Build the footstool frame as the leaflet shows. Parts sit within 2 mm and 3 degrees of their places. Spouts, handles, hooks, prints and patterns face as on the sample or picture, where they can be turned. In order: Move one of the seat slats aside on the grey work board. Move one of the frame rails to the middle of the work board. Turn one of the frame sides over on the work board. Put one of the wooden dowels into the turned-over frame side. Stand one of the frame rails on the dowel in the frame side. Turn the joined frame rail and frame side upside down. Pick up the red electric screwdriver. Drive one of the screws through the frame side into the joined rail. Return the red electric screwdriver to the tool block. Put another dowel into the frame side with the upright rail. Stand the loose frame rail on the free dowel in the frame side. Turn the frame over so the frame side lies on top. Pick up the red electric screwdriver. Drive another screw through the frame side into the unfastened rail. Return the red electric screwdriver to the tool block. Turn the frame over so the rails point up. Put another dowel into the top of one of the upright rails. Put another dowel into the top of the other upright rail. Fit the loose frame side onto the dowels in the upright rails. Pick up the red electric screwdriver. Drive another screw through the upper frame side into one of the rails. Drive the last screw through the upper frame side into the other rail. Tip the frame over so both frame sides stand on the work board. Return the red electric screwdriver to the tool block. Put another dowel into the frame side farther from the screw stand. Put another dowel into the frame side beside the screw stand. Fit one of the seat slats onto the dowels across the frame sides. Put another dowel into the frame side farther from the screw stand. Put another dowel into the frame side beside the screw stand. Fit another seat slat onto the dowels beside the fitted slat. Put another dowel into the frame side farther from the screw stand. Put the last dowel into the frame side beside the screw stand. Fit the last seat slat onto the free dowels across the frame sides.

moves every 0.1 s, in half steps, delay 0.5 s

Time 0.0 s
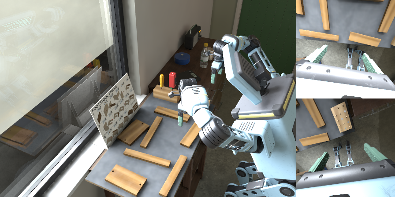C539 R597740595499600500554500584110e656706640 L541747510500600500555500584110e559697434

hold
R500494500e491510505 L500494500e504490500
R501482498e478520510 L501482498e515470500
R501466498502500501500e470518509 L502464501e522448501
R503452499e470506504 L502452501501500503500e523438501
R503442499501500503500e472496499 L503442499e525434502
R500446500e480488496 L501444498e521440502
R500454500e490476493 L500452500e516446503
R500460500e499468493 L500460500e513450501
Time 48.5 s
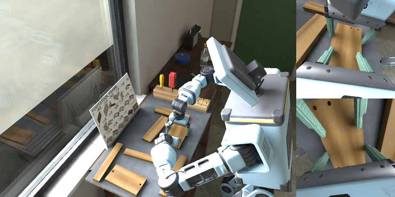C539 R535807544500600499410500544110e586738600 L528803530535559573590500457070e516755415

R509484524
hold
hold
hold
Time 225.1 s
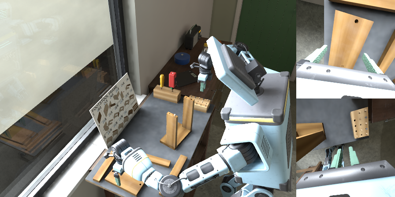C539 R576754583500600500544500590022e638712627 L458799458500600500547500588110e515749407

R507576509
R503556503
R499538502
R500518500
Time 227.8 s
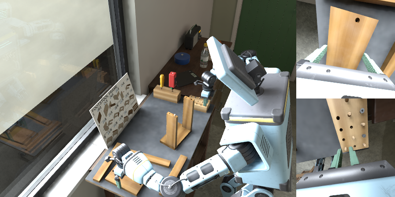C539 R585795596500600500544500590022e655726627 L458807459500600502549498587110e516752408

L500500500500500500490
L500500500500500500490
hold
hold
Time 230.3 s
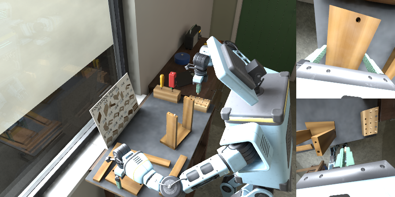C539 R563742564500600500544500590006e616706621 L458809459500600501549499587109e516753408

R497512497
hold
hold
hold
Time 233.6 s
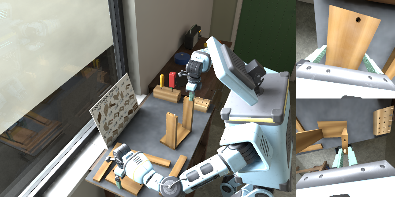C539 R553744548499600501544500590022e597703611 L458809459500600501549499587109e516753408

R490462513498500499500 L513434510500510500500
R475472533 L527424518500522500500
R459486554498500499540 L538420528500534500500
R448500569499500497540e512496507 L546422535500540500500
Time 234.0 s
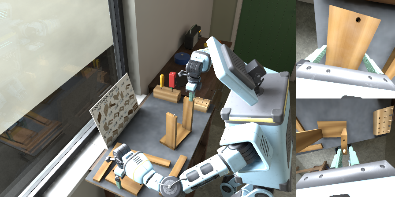C539 R552743548499600501544500590022e597702610 L458808459500600501549499587109e516753408

R442506577499500497540e514486504 L549420539500544500500e487462499
R438508582e506494502 L550422539500544500500e484442497
R438510582e496508500 L549424539500544500500e481432498
R438516582498500499500e488514497 L550426539498544499500e483430504
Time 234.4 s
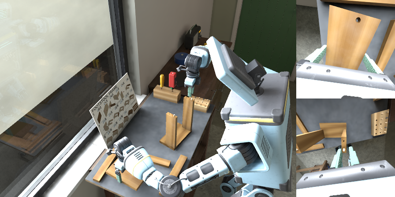C539 R550736552499600500544500590022e598700610 L461795461500600501557499582109e515749407

R439516580 L551428538498544499500e486426507
R440514578 L552424540500546500500e488430512
R444516574500500500500 L552428540501546498500e488432517
R455516559 L552430540501544498500e491432520
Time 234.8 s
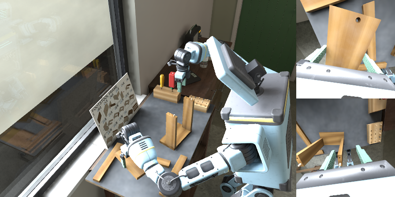C539 R538736568501600499544501590068e599699611 L472779469499600501580500561109e513741406

R466510544 L551426542500546500500e495430522
R471506536 L552426540500546500500e498432530
R475510533500500500500 L553430538500546500500e500434530
R482504521 L552430540500544500500e503430532
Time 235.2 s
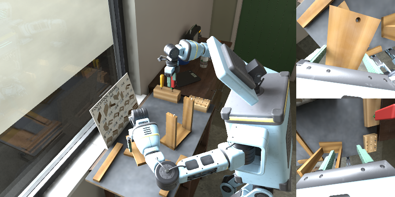C539 R524739585502600498544502590067e596701609 L483763477499600500595501530109e510726407

L552432540498546499500e506434537
R500498500 L551428542500546500500e509436539
L552434540500544500500e512442538
L548444536500540500500e513448534
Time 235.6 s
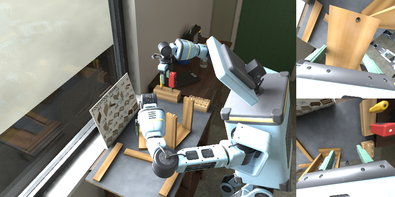C539 R516742596502600497544502590067e591703605 L494748486500600501600500496109e508711413

L539454530500534500500e515450531
L526476520500522500500e510470517
L516488513500514500500e504488511
Le502494505
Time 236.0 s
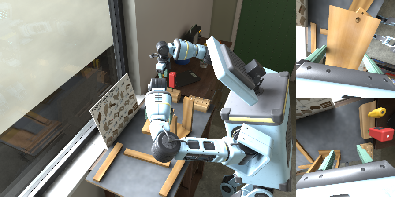C539 R514742599502600497544502590067e589703604 L505733495500600500593500462109e509697420

L502498501
hold
hold
hold
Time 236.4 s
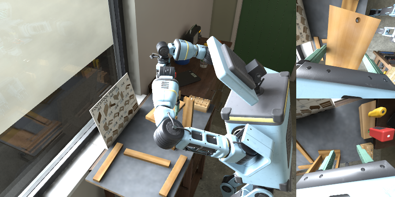C539 R514743599502600497544502590067e589703604 L514723501500600500580501441109e512687427

B500497500
B500491500
R501500503 B500484500
B500478500
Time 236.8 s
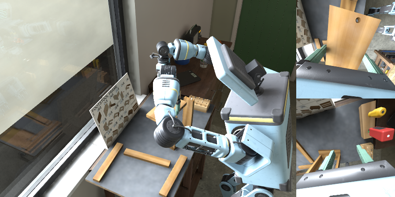C539 R514742599502600497544502590067e589703604 L515723502500600500579501438109e512687428

B500474501
B500470501
B500467500
B500465500
B500465501
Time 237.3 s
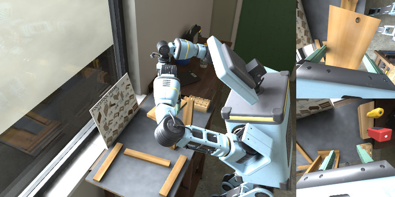C539 R515742601502600497544501590067e590703607 L516723505500600501579501438109e514687431

B500466501
B500469501
B501472500
B501476500
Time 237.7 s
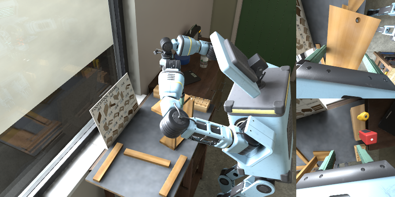C539 R521742613502600497544502590067e596703618 L522723516500600501579501439109e520687442

B500482500
B500488500
B500494500
hold
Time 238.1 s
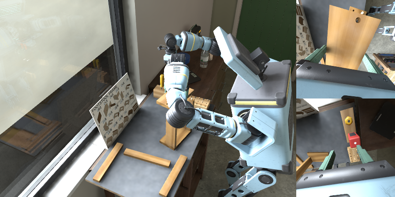C539 R527742626502600497544502590067e602703631 L529723530500600500579501439109e526687455

hold
hold
hold
hold
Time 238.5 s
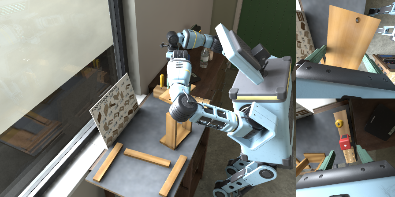C539 R531742634502600497544502590067e606703639 L532723538500600500579501439109e530687462

R500506500 L500506500
R499514497 L500516500
R499526497 L501532498
R500532500 L503542499
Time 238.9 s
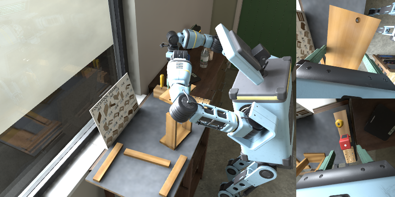C539 R531742634502600497544502590067e606703639 L532723537500600501579501439109e530687462

R500528500 L502550501
R500518500 L502548501
L500536500
L500520500
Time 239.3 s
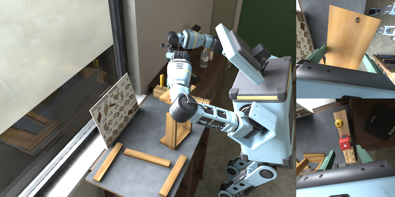C539 R531744634502600497544502590067e606704639 L532725537500600501579501439109e529688462

L500508500
hold
hold
hold
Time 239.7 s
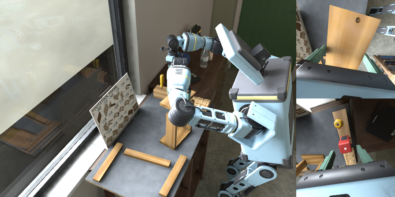C539 R531749634502600497544502590067e606707640 L532735537500600500579501439109e528693461

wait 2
L497502497501504498500
L495508496
L495512496501502498500e500502496
L498512499
L500512500
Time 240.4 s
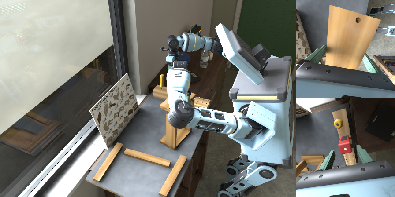C539 R531750634502600497544502590067e606707640 L532738537500600500579501439109e527694461

L502514501
L500516500
R500502500 L500520500
L500524500
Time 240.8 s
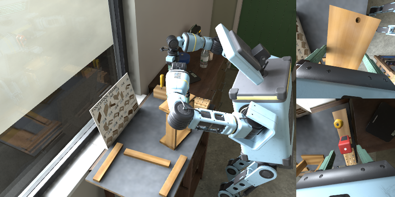C539 R531750634502600497544502590067e606707640 L532740537501600501578500437109e527695460

L500528500
L500532500
L500536500
L500538500
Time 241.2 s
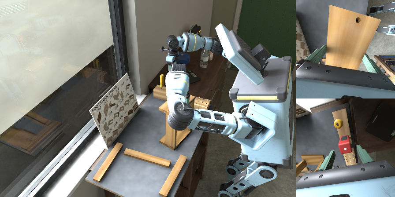C539 R531749634502600497544502590067e606707640 L532742537501600501578499437109e527696460

hold
hold
hold
L501526498
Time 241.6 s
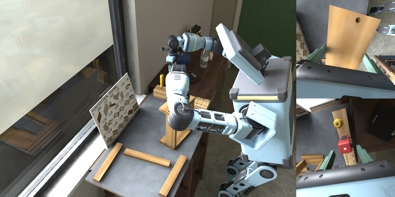C539 R531750634502600497544502590067e606707640 L532743537501600501578500437109e526697460

L501514498
L500506500
L500498500
L502488501500502500500
L503478503500506500500
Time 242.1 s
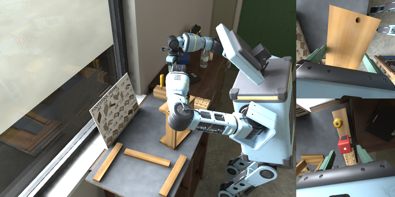C539 R531750634502600497544502590067e606707640 L532743537501600501578500437109e526697460

L511470520500516500500e505480519
L519472537500530500500e505480539
L525480552500544500500e503488554
L528482560500550500500e503494563
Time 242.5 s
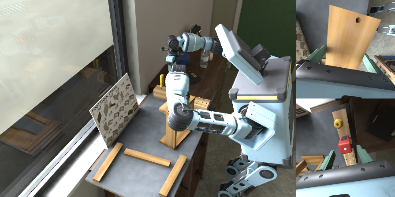C539 R531750634502600497544502590067e606707641 L532743537501600501578500437109e526697460

L531488564501554498500e505500570
L531488564500556500500e509496565
L531496564500554500500e511500566
L531496564500554500500e513502569
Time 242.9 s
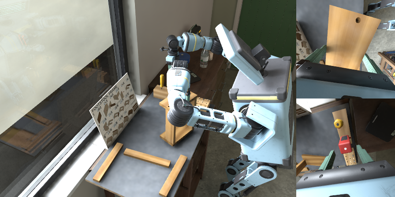C539 R531749634502600497544502590067e606707640 L534739542501600501566500425109e527695465

L531496564500554500500e515506565
L531498564500554500500e520504565
L531502564500554500500e522504564
L530504561500552500500e524504561
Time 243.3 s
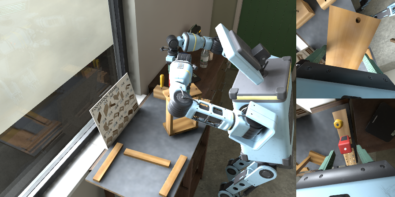C539 R531749634502600497544502590067e606706640 L541737556501600501529500404109e528694478

L527512553499546502500e521508551
L521514542500538500500e518510543
L511516524500522500500e509512524
L506524507500506500510e500514509
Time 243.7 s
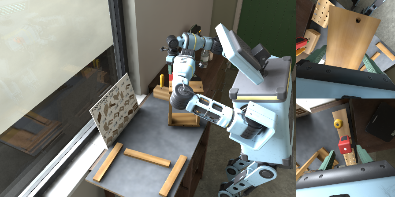C539 R531749634502600497544502590067e606707640 L547738570501600501488501401109e531696493

Le499506502
hold
L499500497498500499500
L499492497
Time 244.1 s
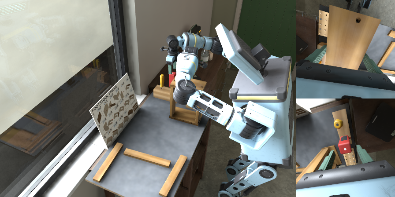C539 R531749634502600497544502590067e606707640 L552741581501600501457502410109e536697505

L501484498
L501478498
L501480498
L500482500
